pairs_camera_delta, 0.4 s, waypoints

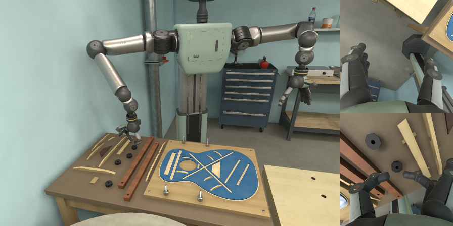R -212 169 1153, -3 89 45, -72 -33 61, 27, tips 0 -23 129, 23 103 129, 0 21 131, -23 102 129. L 654 -57 1050, 3 91 41, -98 10 -14, 126, tips 0 76 145, 23 -74 147, 0 -74 147, -23 -74 147. Base. Camera 670, -3 -91 -41

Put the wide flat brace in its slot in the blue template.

R: position x=-56 y=+10 z=+50 rotation rx=-0.8 ry=-27.2 rz=-12.0 grip=-1 thumb thumb_x=+0 thumb_y=+0 thumb_z=+0 index index_x=+0 index_y=+0 index_z=+0 middle middle_x=+0 middle_y=+0 middle_z=+0 ring ring_x=+0 ring_y=+0 ring_z=+0 | L: position x=+0 y=+0 z=+0 rotation rx=-0.1 ry=+0.0 rz=+0.0 | base forward=+0 left=+0 turn_left=+0.0
